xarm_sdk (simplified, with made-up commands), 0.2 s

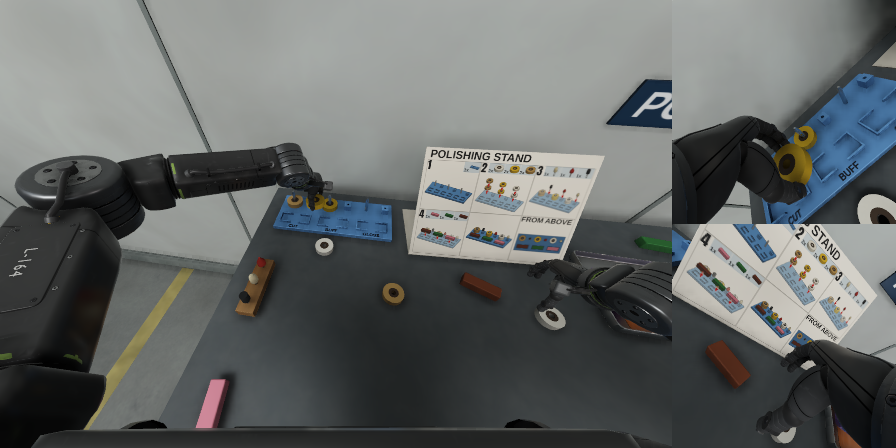R 346 -434 109, 0 0 -100, 93 -37 0, 68, tips 13 -1 105, 20 80 106, 5 80 105, -8 33 55, -18 33 49. L 614 58 125, 0 -1 -100, -98 20 -1, 45, tips 13 -9 105, 20 -66 105, 5 -67 105, -8 -36 47, -18 -35 43. Base. Head 0 48. Camera 131 -1 558, 67 0 -74, 0 -100 0
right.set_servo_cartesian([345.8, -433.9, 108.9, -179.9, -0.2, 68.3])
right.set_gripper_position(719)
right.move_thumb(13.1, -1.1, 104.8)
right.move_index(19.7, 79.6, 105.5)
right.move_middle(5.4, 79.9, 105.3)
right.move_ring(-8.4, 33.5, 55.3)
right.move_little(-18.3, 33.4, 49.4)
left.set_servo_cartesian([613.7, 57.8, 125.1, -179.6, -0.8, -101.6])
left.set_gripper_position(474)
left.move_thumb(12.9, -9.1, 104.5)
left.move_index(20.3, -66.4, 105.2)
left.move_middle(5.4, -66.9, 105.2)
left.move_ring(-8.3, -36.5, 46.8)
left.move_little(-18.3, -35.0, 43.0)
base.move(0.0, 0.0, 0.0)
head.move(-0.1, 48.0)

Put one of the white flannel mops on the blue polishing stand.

right.set_servo_cartesian([329.8, -492.0, 94.9, -179.8, -0.3, 63.8])
right.set_gripper_position(724)
right.move_thumb(13.2, -1.8, 104.7)
right.move_index(19.6, 79.7, 105.5)
right.move_middle(5.4, 80.6, 105.3)
right.move_ring(-8.6, 33.6, 54.9)
right.move_little(-18.2, 33.4, 49.4)
left.set_servo_cartesian([663.1, 32.3, 120.4, -178.0, -1.4, -101.6])
left.set_gripper_position(314)
left.move_thumb(13.7, -19.3, 103.6)
left.move_index(19.8, -60.6, 104.6)
left.move_middle(5.3, -62.9, 104.4)
left.move_ring(-8.4, -35.8, 47.4)
left.move_little(-18.0, -35.0, 43.1)
base.move(-0.1, 0.2, 0.0)
